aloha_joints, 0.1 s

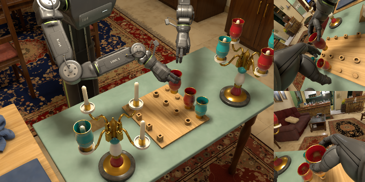R joints 45 18 -68 100 2 -62 119, 561 78 242, 31 70 -64, 91 -41 -1, 44, tips 13 10 105, 20 68 105, 5 66 105, -8 35 47, -18 35 43. L joints 74 66 -87 114 79 -45 0, 484 197 253, 0 0 -100, -65 76 0, 68, tips 13 1 105, 20 -79 106, 5 -79 105, -8 -33 56, -18 -33 50. Torso joints 818. Base. Camera 1187 -771 1090, -53 52 -67, 70 71 -1
[1.291, 1.146, -1.524, 1.996, 1.377, -0.778, -0.007, 0.84, 0.013, 0.001, 0.105, 0.020, -0.079, 0.106, 0.005, -0.079, 0.105, -0.008, -0.033, 0.056, -0.018, -0.033, 0.050, 0.786, 0.308, -1.182, 1.744, 0.040, -1.088, 2.083, 0.55, 0.013, 0.010, 0.105, 0.020, 0.068, 0.105, 0.005, 0.066, 0.105, -0.008, 0.035, 0.047, -0.018, 0.035, 0.043, 0.818, 0.000, 0.000, 0.000]

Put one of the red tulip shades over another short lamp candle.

[1.291, 1.146, -1.524, 1.997, 1.377, -0.779, -0.007, 0.85, 0.012, 0.001, 0.105, 0.020, -0.079, 0.106, 0.005, -0.080, 0.105, -0.009, -0.033, 0.056, -0.018, -0.033, 0.049, 0.872, 0.454, -1.110, 1.822, 0.231, -1.078, 1.997, 0.37, 0.014, 0.029, 0.102, 0.019, 0.058, 0.104, 0.005, 0.056, 0.102, -0.009, 0.035, 0.047, -0.018, 0.035, 0.043, 0.818, 0.000, 0.000, 0.000]
